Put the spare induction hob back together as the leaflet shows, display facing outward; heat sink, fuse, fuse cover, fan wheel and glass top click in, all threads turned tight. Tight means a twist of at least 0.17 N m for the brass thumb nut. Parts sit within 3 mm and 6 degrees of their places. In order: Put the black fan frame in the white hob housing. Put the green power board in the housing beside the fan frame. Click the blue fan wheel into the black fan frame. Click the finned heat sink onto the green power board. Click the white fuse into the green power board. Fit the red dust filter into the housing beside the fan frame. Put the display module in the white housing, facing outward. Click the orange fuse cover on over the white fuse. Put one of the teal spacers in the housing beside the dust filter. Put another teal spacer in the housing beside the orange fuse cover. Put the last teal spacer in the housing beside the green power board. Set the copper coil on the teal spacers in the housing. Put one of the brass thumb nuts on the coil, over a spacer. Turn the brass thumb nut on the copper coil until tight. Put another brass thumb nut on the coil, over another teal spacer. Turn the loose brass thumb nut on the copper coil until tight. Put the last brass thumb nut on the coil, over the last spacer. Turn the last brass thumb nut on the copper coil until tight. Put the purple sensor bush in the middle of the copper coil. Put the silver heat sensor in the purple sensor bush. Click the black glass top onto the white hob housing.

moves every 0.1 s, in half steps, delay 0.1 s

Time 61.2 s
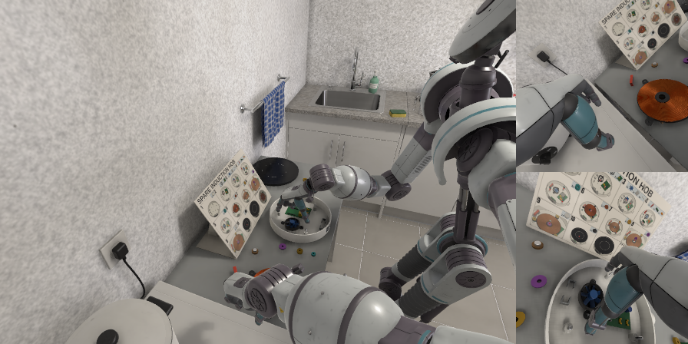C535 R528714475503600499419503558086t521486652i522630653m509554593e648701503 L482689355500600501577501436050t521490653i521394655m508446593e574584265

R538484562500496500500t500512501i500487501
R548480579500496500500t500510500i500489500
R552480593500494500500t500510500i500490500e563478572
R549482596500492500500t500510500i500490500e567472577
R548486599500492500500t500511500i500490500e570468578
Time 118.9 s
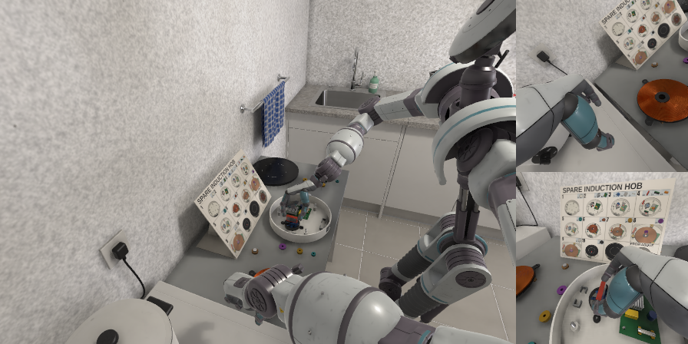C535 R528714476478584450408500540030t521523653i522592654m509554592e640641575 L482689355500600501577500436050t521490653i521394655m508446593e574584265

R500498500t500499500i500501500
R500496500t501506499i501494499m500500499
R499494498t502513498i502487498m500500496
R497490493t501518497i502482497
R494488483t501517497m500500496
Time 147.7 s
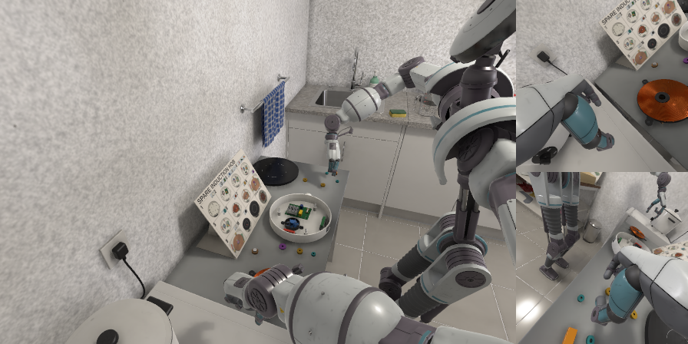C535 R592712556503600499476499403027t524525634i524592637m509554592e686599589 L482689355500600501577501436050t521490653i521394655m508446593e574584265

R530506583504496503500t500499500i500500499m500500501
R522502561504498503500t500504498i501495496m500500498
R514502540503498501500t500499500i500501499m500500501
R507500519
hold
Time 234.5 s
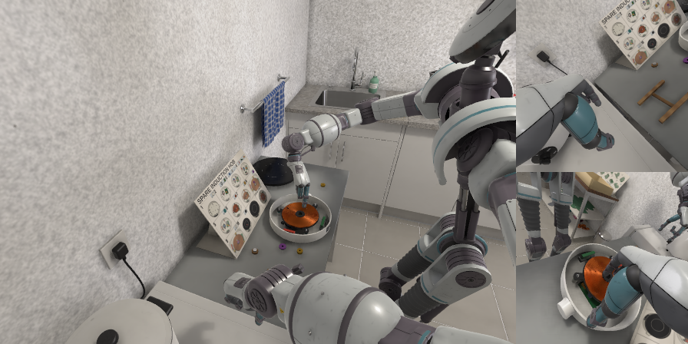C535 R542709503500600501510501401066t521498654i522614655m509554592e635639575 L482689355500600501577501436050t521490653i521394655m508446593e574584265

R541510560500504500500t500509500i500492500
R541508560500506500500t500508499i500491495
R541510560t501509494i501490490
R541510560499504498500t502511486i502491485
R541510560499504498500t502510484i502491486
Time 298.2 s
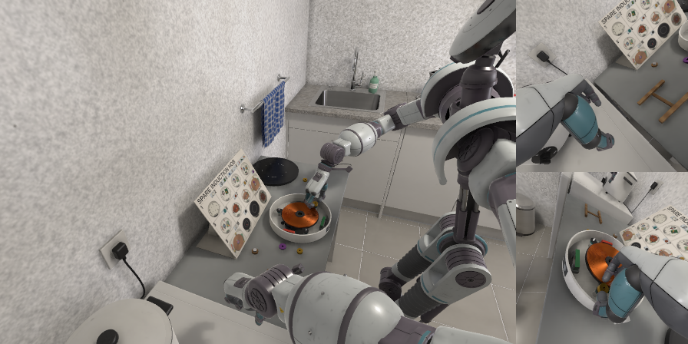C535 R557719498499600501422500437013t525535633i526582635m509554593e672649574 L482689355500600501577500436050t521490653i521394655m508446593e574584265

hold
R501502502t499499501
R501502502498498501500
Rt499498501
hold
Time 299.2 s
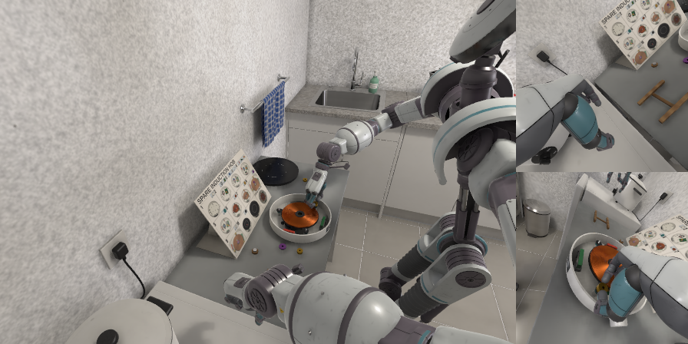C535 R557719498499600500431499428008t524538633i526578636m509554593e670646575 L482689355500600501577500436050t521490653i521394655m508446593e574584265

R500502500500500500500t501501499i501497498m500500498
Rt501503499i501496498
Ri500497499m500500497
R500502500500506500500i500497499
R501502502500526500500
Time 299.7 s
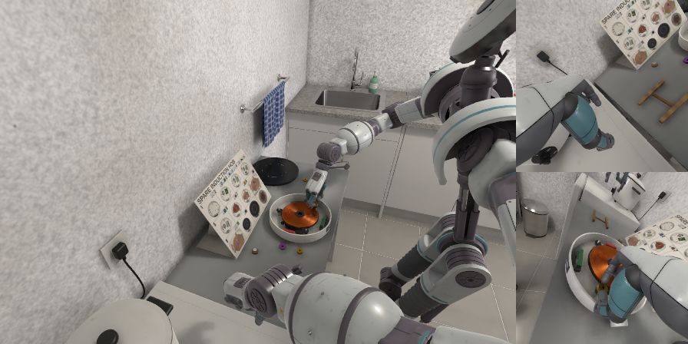C535 R557719498499600499430499428008t524537633i527577635m509554590e670647575 L482689355500600501577500436050t521490653i521394655m508446593e574584265

R503500501500546500500m500500499
R503500501500556500500
R503500501498550501500
R501502502500530500500
R500502500
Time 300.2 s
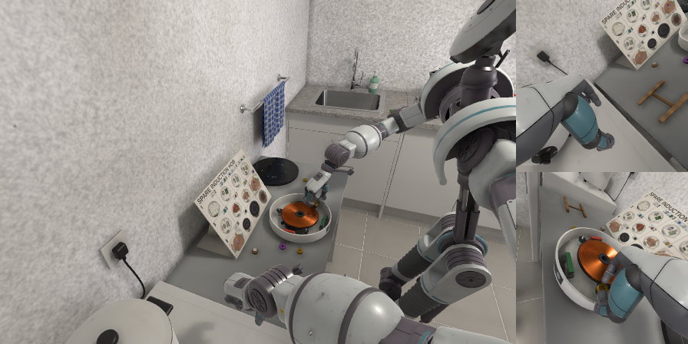C535 R557719498500600499409499459008t524538632i526577635m509554589e676652571 L482689355500600501577501436050t521490653i521394655m508446593e574584265

hold
hold
R501500502501506502500
R501500502501514502500
R501500502498524501500
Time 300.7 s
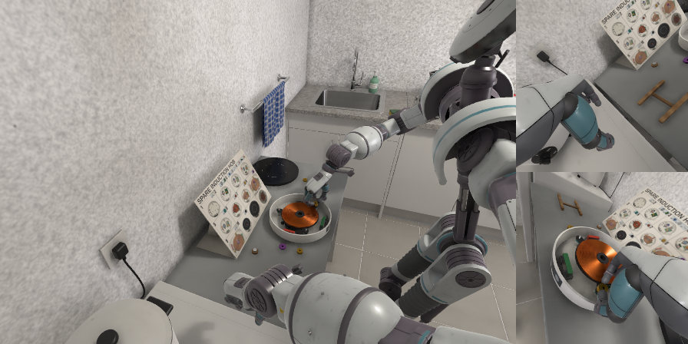C535 R557719498499600500408499462008t524538633i526577635m509554589e678653570 L482689355500600501577500436050t521490653i521394655m508446593e574584265

R501500502498534501500
R501502502500538500500
R502502499502540499500t500503499i500496499
R502500499502540499500t500504499i501495499m500500499
R502500499500540500500e509544463
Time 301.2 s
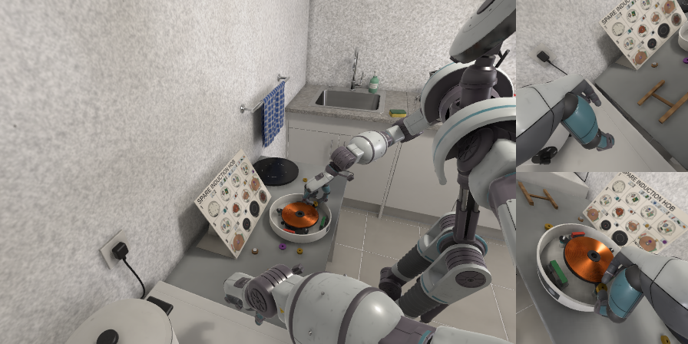C535 R557719498499600499400499493007t523538633i526577635m509554589e682661564 L482689355500600501577501436050t521490653i521394655m508446593e574584265

R502502499500540500500t501505499i501494498
R502502499502540499500t502506498m500500499
R502502499502540499500i501493497
R502502499502540499500t502507498m500500499
R502502499500540500500e495544452
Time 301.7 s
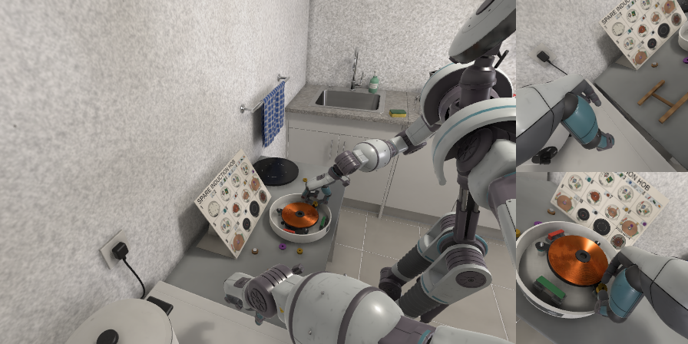C535 R558719499499600499403499525007t523538633i527576635m509554587e683673553 L482689355500600501577501436050t521490653i521394655m508446593e574584265

R502502499500540500500t502508497i501491496m500500499
R502502499502540499500
R502502499502540499500
R502502499502540499500t502509496i502490495m500500499e481542445
R502502499502542499500
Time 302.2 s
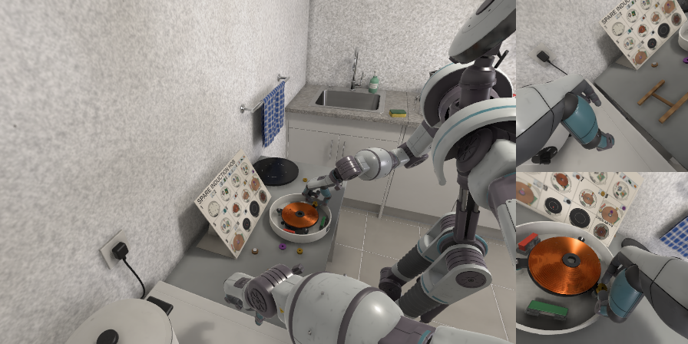C535 R558719499499600499417500556007t523538633i526576635m509554586e681684540 L482689355500600501577501436050t521490653i521394655m508446593e574584265

R502502499501542497500t503511496i502489495m500500499
R502502499499540498500
R501502497500540500500t504512495i502489495m500500499e475530446
R499502498502540499500
R498502496502540499500t505514494i502488494m500500498
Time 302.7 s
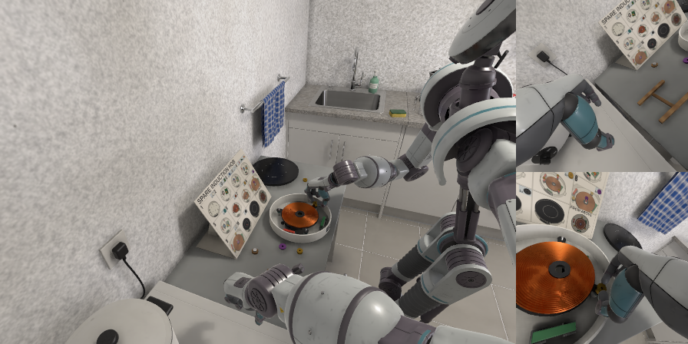C535 R559719499499600498442501582007t522538633i527575635m509554585e677693527 L482689355500600501577501436050t521490653i521394655m508446593e574584265

R498502496501540497500
R498502496501540497500
R498502496501538497500t506515493i502487494e471526434
R499502498500526500500
Rt507516492i502486493m500501499
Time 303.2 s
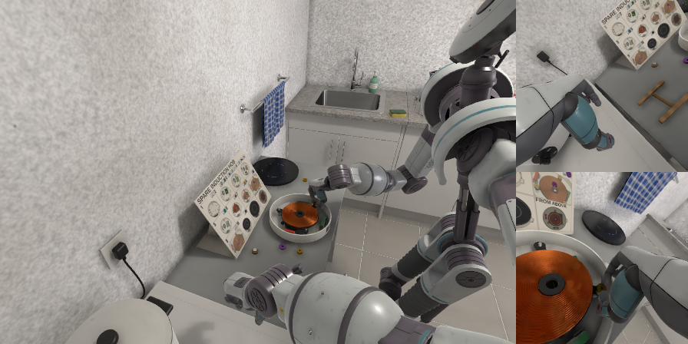C535 R559719498499600499476501597006t520538633i527575635m509554583e670700512 L482689355500600501577501436050t521490653i521394655m508446593e574584265

hold
Rt507517492i502485492
Rt506514494i502488494
R496500497t502505498i501496498e498506481
Rt500499500i501500500e499510474
R497498499i500501500
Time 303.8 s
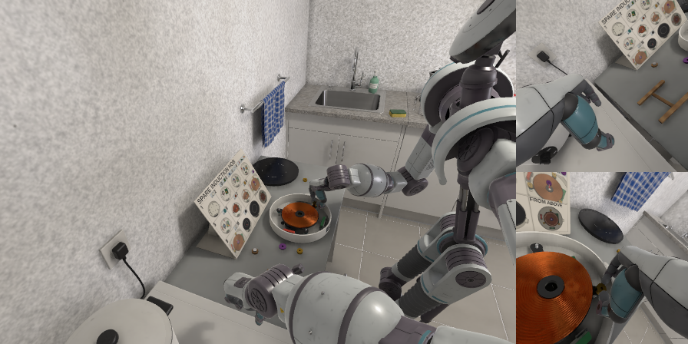C535 R559719498499600499478501598007t520538633i527575635m509555582e670701508 L482689355500600501577500436050t521490653i521394655m508446593e574584265

Rt500498500i500501500
Rt500498500i500502500
Rt502496500i499505500m500499504
R499502498500504500500t503497500i499506500m500499507e499504478
R499502498500502500500m500500507e505508464
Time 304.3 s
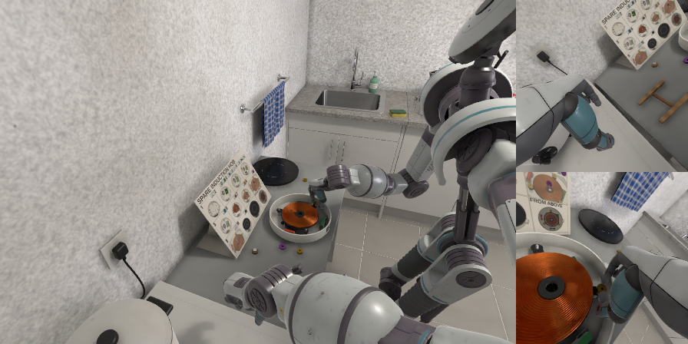C535 R559719498499600499478501598011t521535633i527578635m509555583e670702506 L482689355500600501577501436050t521490653i521394655m508446593e574584265

R499502498502470499500t502500500m500500506e536502483
R499502503502432499500
R500500504501412502500
R500500504499408503500
R501502502499406503500
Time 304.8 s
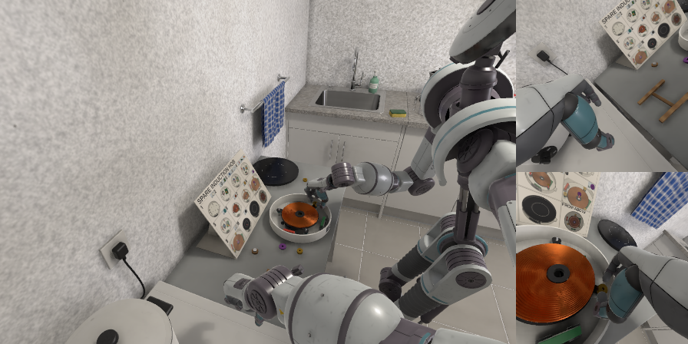C535 R558719498500600500451500587014t524534633i526582635m509554592e679699512 L482690354500600501577501436050t521490653i521394655m508446593e574584265

R497500499499406503500m500500501e543412648
R497500499498406501500
R498500501496406502500
R498500501496406502500
R499498503495414503500
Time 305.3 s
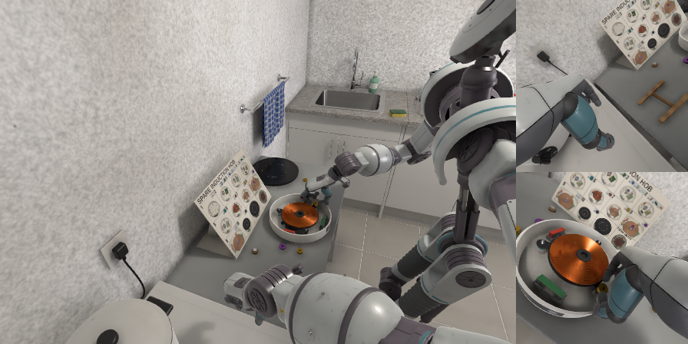C535 R558720498500600502401500515014t524534633i526583635m509554593e686678546 L482689355500600501577501436050t521490653i521394655m508446593e574584265

R499498503494444501500
hold
hold
hold
R500500500500506500500t500501500i500498500
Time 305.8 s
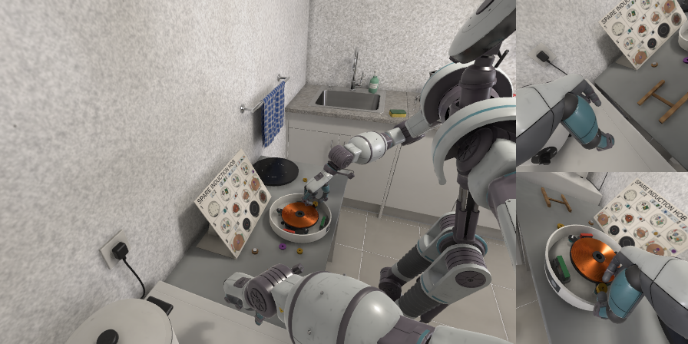C535 R557719498499600500403499474014t524534633i526583635m509554593e683664561 L482689355500600501577500436050t521490653i521394655m508446593e574584265

R500500500500512500500t500505500i500495500
R500500500500510500500
Ri501495500
Rt500497500i500495500
Ri500499500
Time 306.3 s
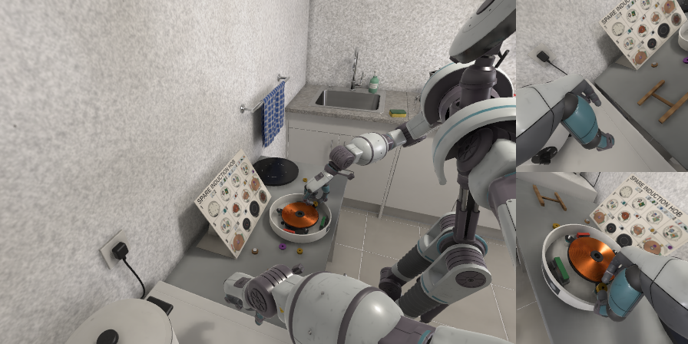C535 R557719498499600499402499480008t524537633i526578635m509554593e684665560 L482689355500600501577501436050t521490653i521394655m508446593e574584265

Rt501501499i501497498m500500498
R502500499500504500500t501504499i501497498m500500497
R502500499500522500500t500504499
R502500499500542500500i500497499m500500498
R502500499500554500500
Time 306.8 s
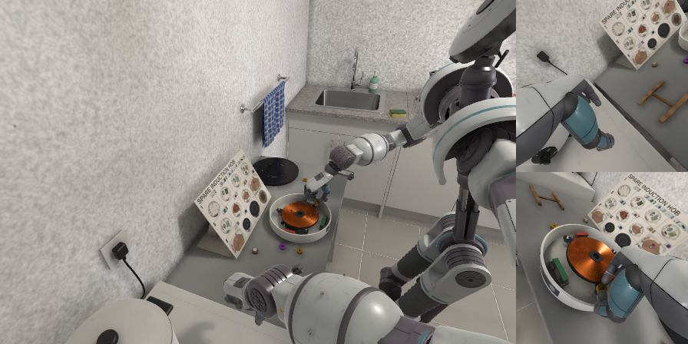C535 R557719498499600499401499486008t524537633i527576635m509554590e685667558 L482689355500600501577500436050t521490653i521394655m508446593e574584265

R503500501500554500500i500496499
R503502501500536500500t502504499m500500499
Ri501495498
Rt502505499i501494498m500500499
Rt502506498i501493497m500500499
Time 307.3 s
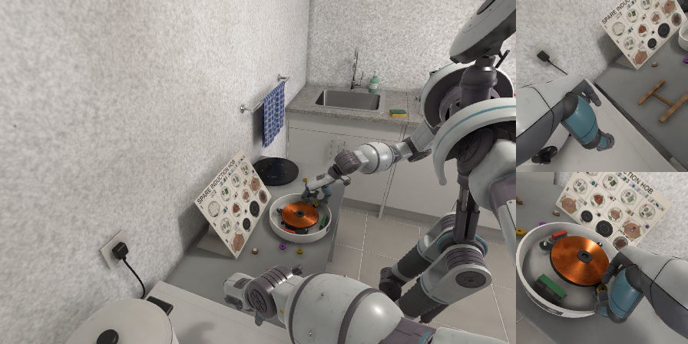C535 R558719498499600498402499520008t523537633i526576635m509554589e688678545 L482689355500600501577501436050t521490653i521394655m508446593e574584265

Rt502507498m500500499
R501502502502506499500i501492497m500500499
R503500501502512499500
R504500503500524500500t502509497i501491496m500500499
R504502503500534500500e498532457
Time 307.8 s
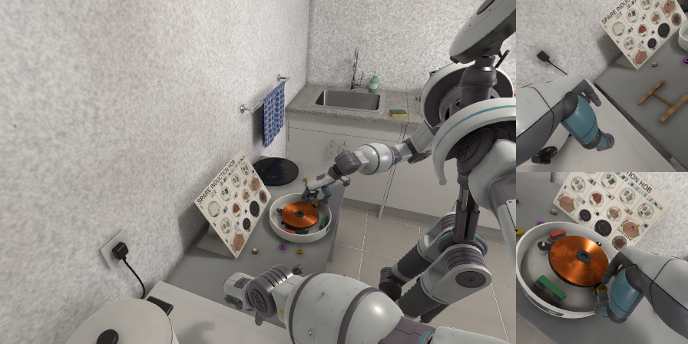C535 R558719498499600499403499523007t523537633i527576636m509554588e687680544 L482689355500600501577500436050t521490653i521394655m508446593e574584265

R504502503500540500500t503510496i502490495m500500498
R504500503500540500500
R504500503500540500500t504511496i502488495
R501500502502538499500t505512495
R501500502502530499500
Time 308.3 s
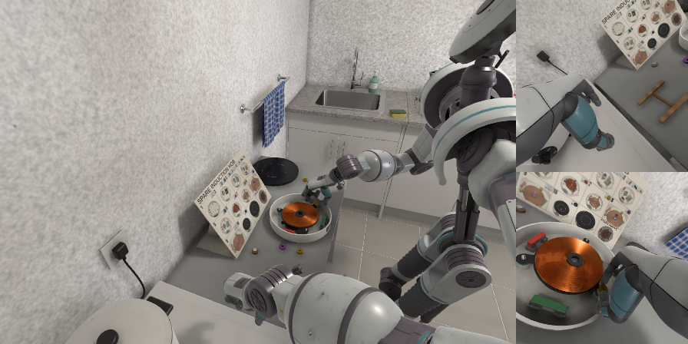C535 R558719498499600499415500552007t521537634i527576636m509554585e686689531 L482689355500600501577500436050t521490653i521394655m508446593e574584265

R501502502502520499500t506514494i502487494m500500499
R503502501500516500500
R501500502500500500500
Rt507516493i501486492m500500499
hold
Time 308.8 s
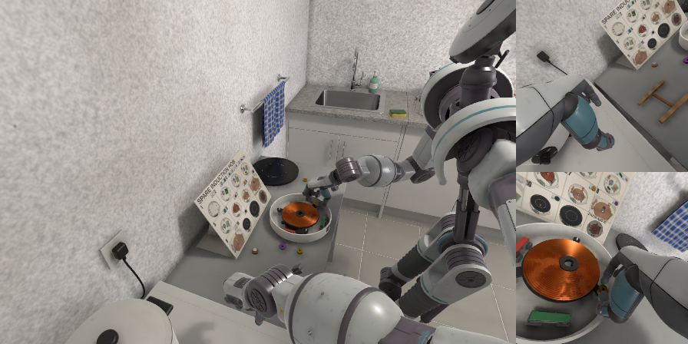C535 R558719498499600499424500565007t521537634i528575636m509554585e684693523 L482689355500600501577501436050t521490653i521394655m508446593e574584265

R500500500500500500500
Rt507517492i503485492m500500499
hold
Rt503508497i501493497
R500498500t499500500i499500500m500500501
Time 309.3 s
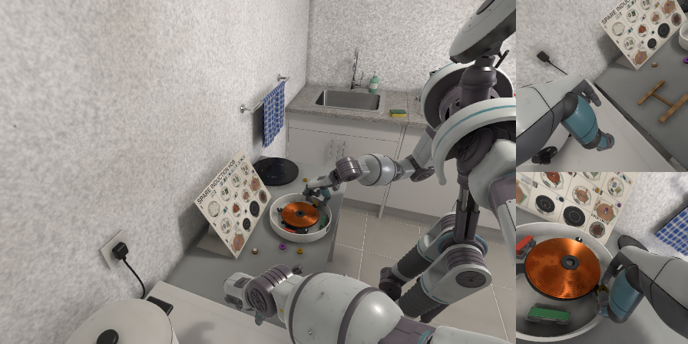C535 R558719498499600499422500563007t522537634i527575636m509554583e684692525 L482689355500600501577501436050t521490653i521394655m508446593e574584265

Rt500499500i500501500
hold
Rt500498500i500502500
R500500500t500498500i499504500m500500501
Rt502495499i499507499m500500505
Rt502495499i499507499m500500506
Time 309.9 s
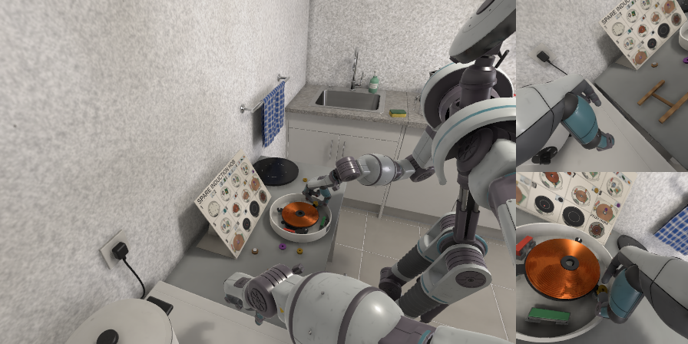C535 R558719498499600499422500563011t521535634i526578636m509554585e684693524 L482689355500600501577501436050t521490653i521394655m508446593e574584265

R500498500t502497499m500500506
R500496500t501500500
R500490500m500500502
R500482500
R500476500
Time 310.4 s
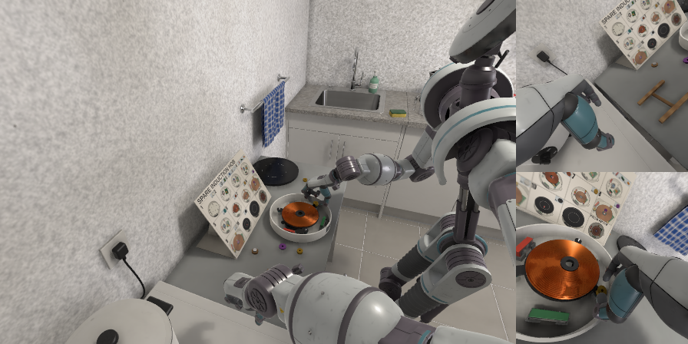C535 R558717498499600499422500563017t524532633i525584635m509554592e684693524 L482689355500600501577500436050t521490653i521394655m508446593e574584265

R500476500
R500484500
hold
Rm500500501
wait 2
R499498507500496500500t501499500i500502500
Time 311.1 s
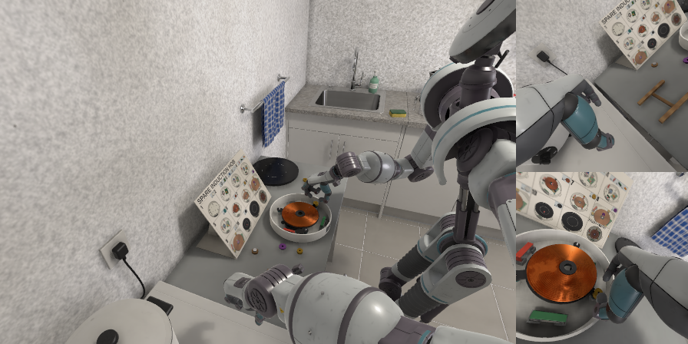C535 R558713498499600499422500563017t524532633i525584635m509554593e682693525 L482689355500600501577500436050t521490653i521394655m508446593e574584265

R497496517500490500500
R496494535500480500500t500499500i500501500
R496496553500470500500e522448580
R495498569500462500500
R493500579500460500500
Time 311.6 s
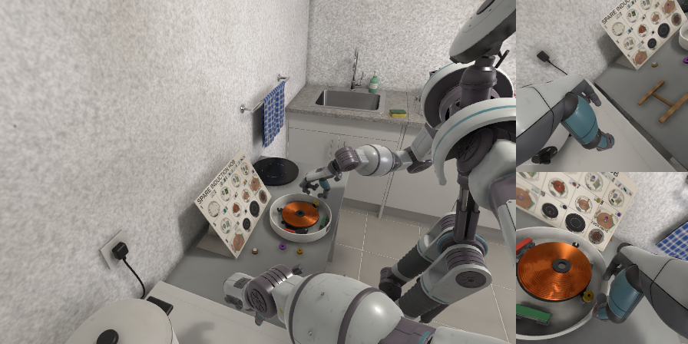C535 R557712506499600500413500549019t524531633i525586635m509554593e685687534 L482689355500600501577501436050t521490653i521394655m508446593e574584265

R493502585498462501500
R492504587498462501500
R491506590498462501500
R492508592498460501500
R493508594498460501500
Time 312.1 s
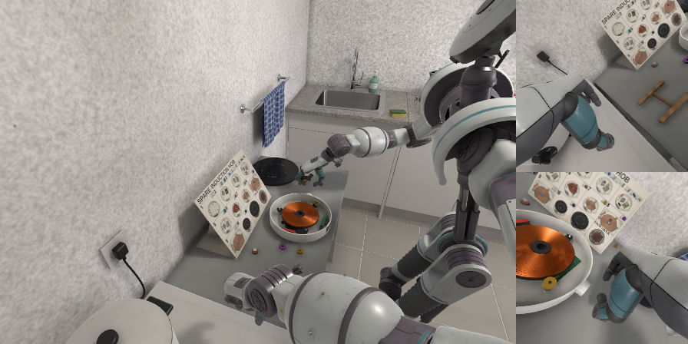C535 R555713528500600500401500517019t524531633i525586635m509554593e691666557 L482689355500600501577501436050t521490653i521394655m508446593e574584265

R492508592498462501500
R492508587500462500500
R492508583500462500500
R492508581498462501500
R493508579498462501500
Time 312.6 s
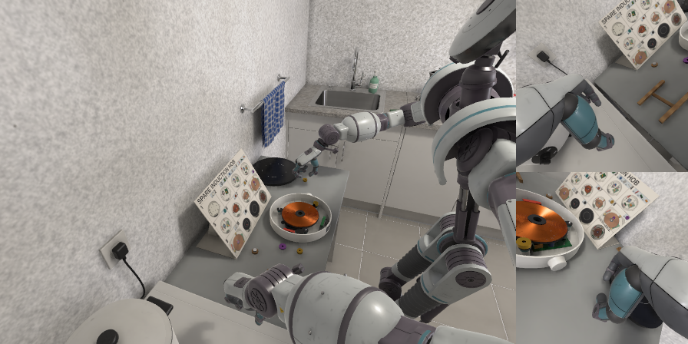C535 R554715548500600501401500485019t524531633i525586635m509554593e690646573 L482689355500600501577500436050t521490653i521394655m508446593e574584265

R495508573500464500500
R495506564500468500500
R496506548500474500500
R497504532500482500500
R501504517
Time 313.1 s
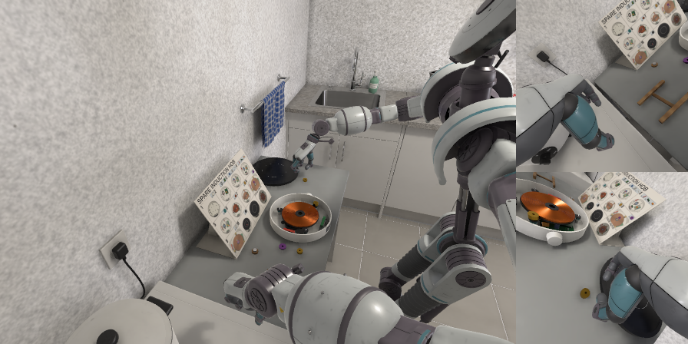C535 R552716565499600500411499455019t524531633i525586635m509554593e685640577 L482689355500600501577500436050t521490653i521394655m508446593e574584265

R502500508500498500500
hold
hold
hold
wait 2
R507512486
